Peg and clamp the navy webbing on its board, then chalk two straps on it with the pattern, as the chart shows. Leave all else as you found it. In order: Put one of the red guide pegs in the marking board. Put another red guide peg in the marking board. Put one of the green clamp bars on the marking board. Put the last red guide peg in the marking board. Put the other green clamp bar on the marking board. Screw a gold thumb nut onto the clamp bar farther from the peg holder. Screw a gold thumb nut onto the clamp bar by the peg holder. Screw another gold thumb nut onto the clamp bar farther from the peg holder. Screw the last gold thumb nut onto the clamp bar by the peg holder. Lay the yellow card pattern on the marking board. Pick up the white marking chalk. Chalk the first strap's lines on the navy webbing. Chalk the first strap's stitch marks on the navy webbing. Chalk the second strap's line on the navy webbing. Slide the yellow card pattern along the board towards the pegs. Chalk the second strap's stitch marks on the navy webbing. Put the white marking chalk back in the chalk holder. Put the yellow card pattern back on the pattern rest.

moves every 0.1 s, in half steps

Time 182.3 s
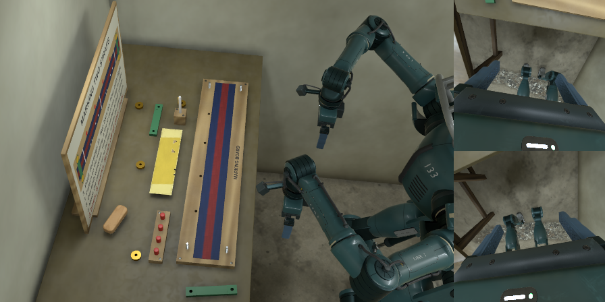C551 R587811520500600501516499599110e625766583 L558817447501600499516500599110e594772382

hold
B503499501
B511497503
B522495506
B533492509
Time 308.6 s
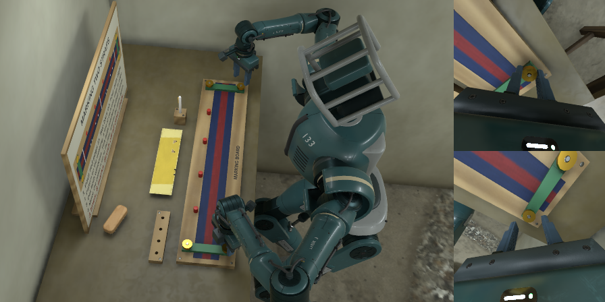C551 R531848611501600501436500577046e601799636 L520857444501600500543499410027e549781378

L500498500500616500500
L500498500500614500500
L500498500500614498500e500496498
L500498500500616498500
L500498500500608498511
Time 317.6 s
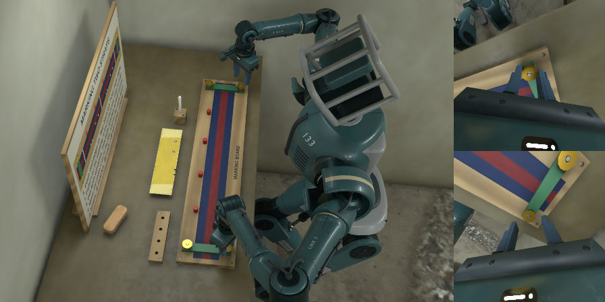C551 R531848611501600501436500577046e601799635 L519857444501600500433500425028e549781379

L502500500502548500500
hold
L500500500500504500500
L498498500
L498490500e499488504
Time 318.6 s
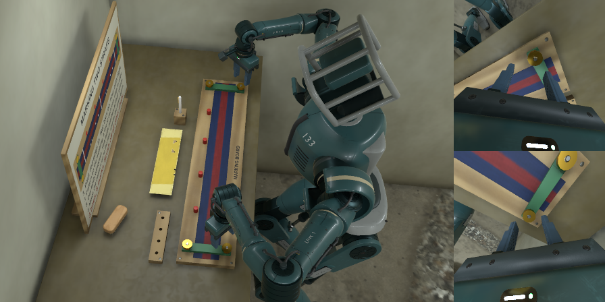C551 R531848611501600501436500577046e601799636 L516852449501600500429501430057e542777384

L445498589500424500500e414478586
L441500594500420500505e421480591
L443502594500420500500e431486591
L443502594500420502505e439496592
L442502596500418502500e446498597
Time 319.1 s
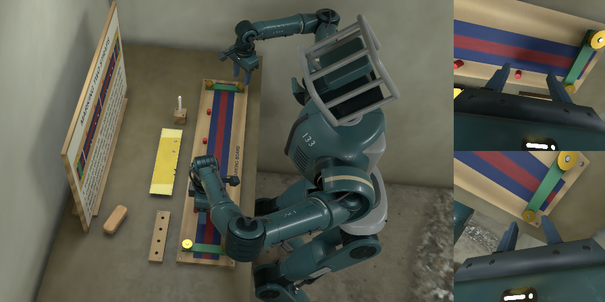C551 R531848611501600501436500577046e601799636 L500852474501600499496499400072e523773408

L442502596500418502505e456500596
L441502594502418502500e462504597
L441500594500418502505e470504598
L443500592500420502500e475512601
L443502594500420502505e482516606
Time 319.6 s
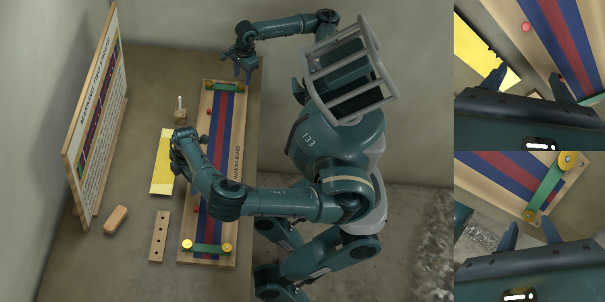C551 R531848611501600501436500577046e601799636 L485852499501600498564498423082e513774434

L443502594500420502500e490520607
L441502592500420502500e497526612
L446502585500426502500e504530609
L453506574500434502500e511536601
L467508551500454502500e511532575
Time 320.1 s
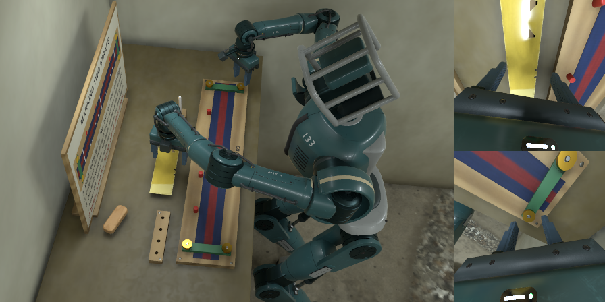C551 R531848611501600501436500577046e601799636 L472852520501600498597499474087e513782462

L478508530500472502500e509522549
L488504512
L496502503500496500500
hold
L500500498
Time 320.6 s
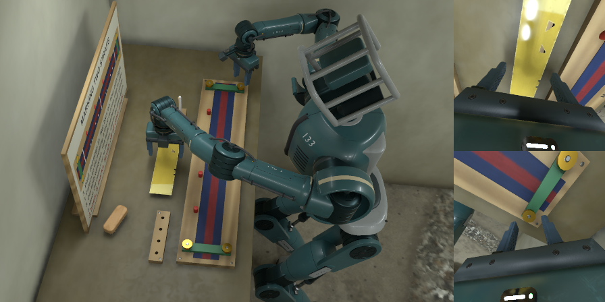C551 R531848611501600501436500577046e601799636 L469854526500600498600499493087e514785469

L500502498502500500497
L500510498502500500496
L502520500
L502526500500500500497
L500526500
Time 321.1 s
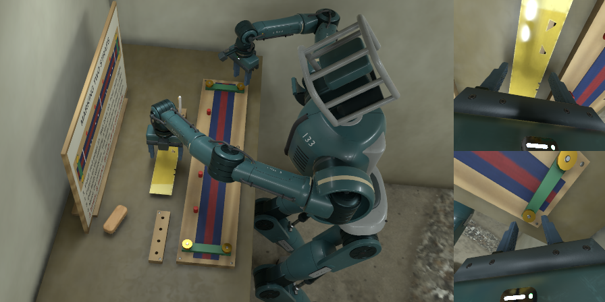C551 R531848611501600501436500577046e601799636 L469856525501600499600499493080e514787468

L498524500
L500520500
L500514500
L500508500
hold
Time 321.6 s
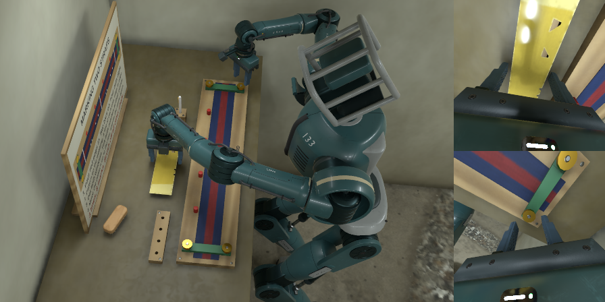C551 R531848611501600501436500577046e601799636 L469861525501600499600499493080e514789469

hold
L500500500500500500497
L500500500500500500496
hold
L500500500500500500497
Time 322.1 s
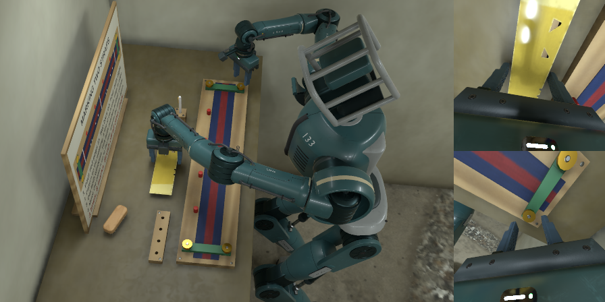C551 R531848611501600501436500577046e601799636 L469862525501600499600499493076e514789469

hold
L500500500500500500497
hold
hold
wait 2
R498500498500488500500 L500490500
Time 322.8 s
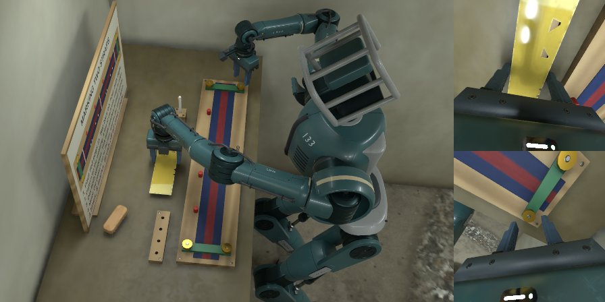C551 R531848611501600501436500577046e601799636 L469862525501600499600499493071e514789469

R493500495500474500500 L502478498
R486500488500452500500 L509462493
R481500485500436500500 L518450485e495452468
R479500481500424500500 L534450471e494440446
R477500481500418500497 L552460456e495438428
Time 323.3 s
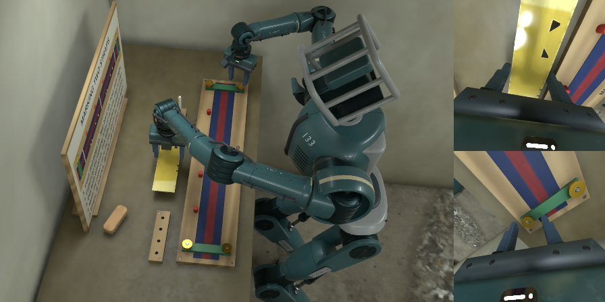C551 R528848609501600501412501548046e596797636 L471853523500600499600500493071e513780462

R477500479500418500500 L568478443e499444413
R477498479500418500500 L578490438
R477498481500418500500 L581498435
R477500481500416500500 L583502433
R477500481498416500500 L583502433e517466427
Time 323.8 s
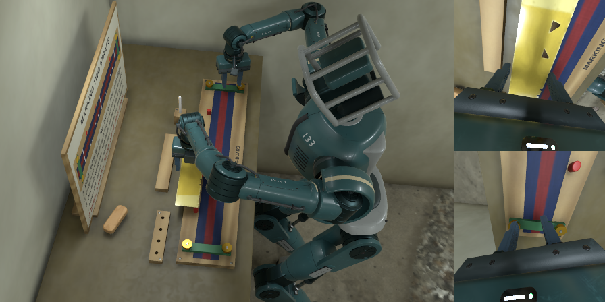C551 R522848604501600501403501476043e588794637 L490849508500600499600500493071e514768440

R477500481498418502500 L580502437e521468436
R477500481500418502500 L569508445e517480451
R477500479500416500497 L552516458e510492462
R477500481500418500500 L531520475e503500481
R479500483500422500500 L516518487
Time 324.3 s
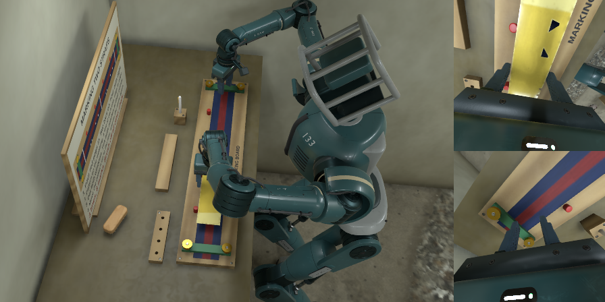C551 R516848599501600500445501416040e579792637 L507851494501600499600499493071e518764428

R488500488500450500500 L505512495
R495500495500480500500
L500500500
hold
hold
hold
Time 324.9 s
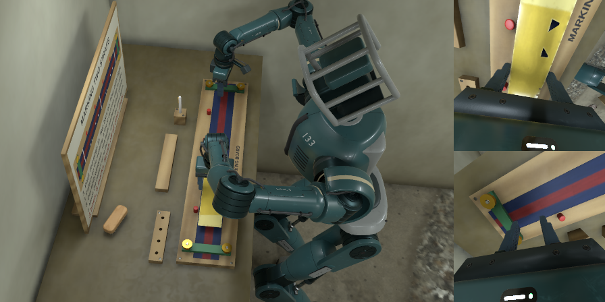C551 R514848597501600500472501404040e577791636 L509853493501600499600499493071e518764428

R491500493500466500500 L500508500
R481500485498434500500 L500516500
R475500480498418500500 L500522500
R477500479500418500500 L500522500
R477500481500416500500e468486491 L500522500
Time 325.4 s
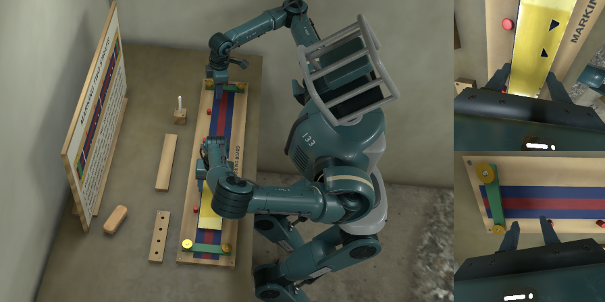C551 R510848594501600500516500401040e571790635 L509856493501600499600499493071e516766428

R477498481500418500500 L498520500
R477498481500418502500 L500516500
R479500481500422500500 L500512500
R486500488500450500500
R495500497500480500500
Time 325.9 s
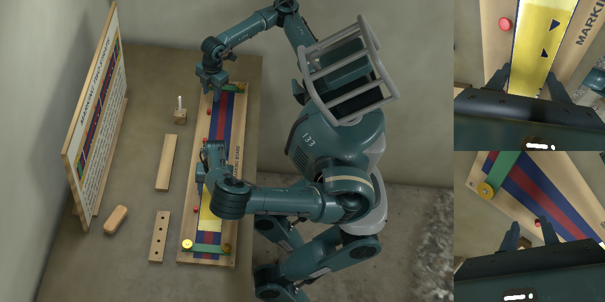C551 R504848589501600500578499437040e564787633 L508861493501600499600499493071e516769429

hold
hold
R491500491500468500497 L500500500500500500505
R481500485500434500500 L500498500
R477500479500420500500 L500490500
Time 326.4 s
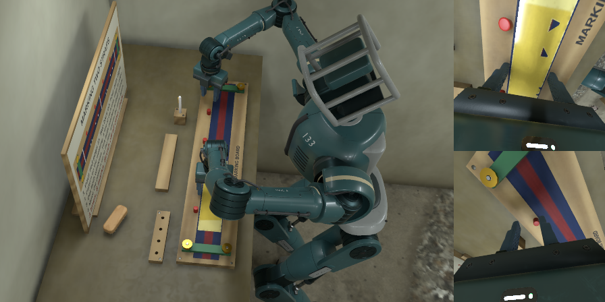C551 R502848588501600500591499457037e561787632 L508861493501600499600499493076e516769429

R477500479500418500500e472486488 L498482498
R477500481500418500500 L491472491500496500500e508482489
R477498481500416500500 L479466481500490500500e513476480
R477500481500416500500 L458468464500478500500
R477502481498418500500 L444480450500470500500
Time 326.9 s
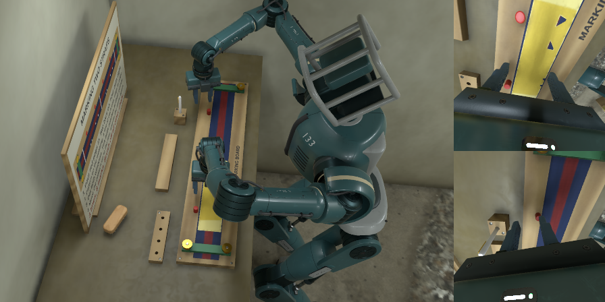C551 R497848583501600501597498523037e554784629 L506855491501600499600499498076e518765425

R477500479498416500500 L430488438500464500500
R477498479500416500500 L425494434500462500500
R477500481500418500500 L421496431500460500500e509508468
R477500481500418500500 L419496431500458500500e507508477
R479500481500420502500 L421496431498458500500e505510481
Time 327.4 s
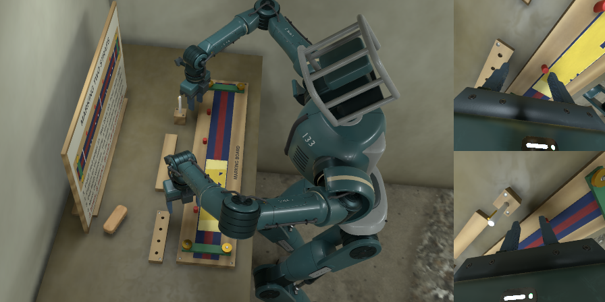C551 R490848578502600501550498586037e547784625 L485852473501600500594499535076e521767415

R481500483500426502500 L423496431498458500500e502514486
R484500488500444500500 L421496431500460500500e499516490
R489500492500462500500 L421496431500460500500e495516497
R495500495500482500500 L421496433498460502500e492528499
L423494433498460502500e486538502
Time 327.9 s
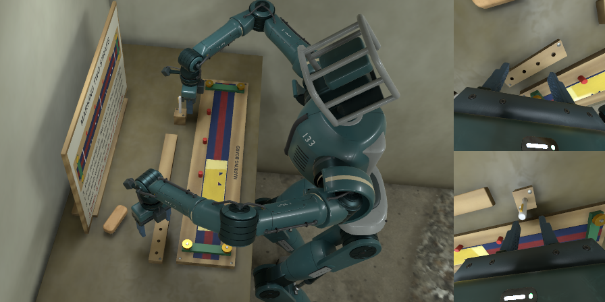C551 R487848575501600501508499600037e543784622 L464851455502600499575499566076e520772413

L425496434500460500500e487536508
R500500500500500500500 L434498441500464500500e485528519
L449498457498474502500e487516522
L468498473498484502500e490512516
L484498486
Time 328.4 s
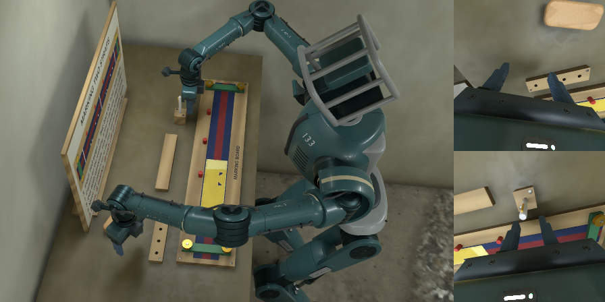C551 R487848575501600501508499600037e543784622 L449850442501600499554500584076e517779417

L495500495500498500500
hold
hold
R490508501
R480516503
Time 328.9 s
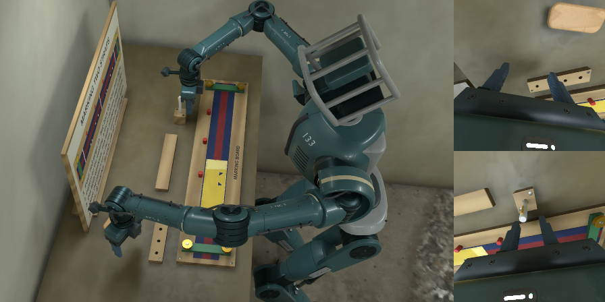C551 R485849575501600501508499600037e542784622 L448850442501600499554500584076e516779417

R468524503
R462526504
R466524503
R476514502
R486506500
